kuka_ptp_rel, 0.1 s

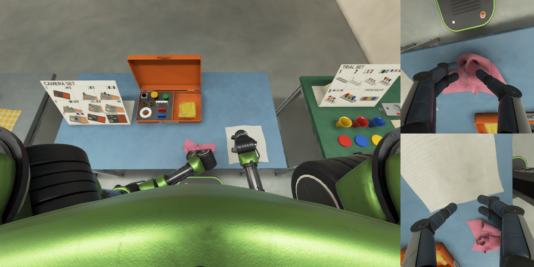R joints -8 -28 116 -16 -48 -155, 352 -208 93, 4 0 -100, -98 19 -4, 38, tips 0 -28 145, 12 27 146, -12 28 146. L joints -60 -13 99 -32 -106 -47, 271 17 54, 11 -9 -99, 29 96 -6, 30, tips 0 24 145, 12 -23 146, -12 -22 146. Torso joints 823. Base. Head 0 69. Camera 87 0 953, 36 0 -93, 0 -100 0

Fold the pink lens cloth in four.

R: PTP_REL {A1 -0.68, A2 0.21, A3 -0.08, A4 -1.07, A5 -0.70, A6 1.74}
R: GRIP(33.8)
R: SET_thumb({thumb_x 0.0, thumb_y 3.8, thumb_z 0.3})
R: SET_index({index_x 0.0, index_y -1.8, index_z 0.0})
R: SET_middle({middle_x 0.0, middle_y -2.8, middle_z 0.0})
L: PTP_REL {A1 0.14, A2 -0.20, A3 0.64, A4 -0.82, A5 0.26, A6 -1.56}
L: GRIP(30.1)
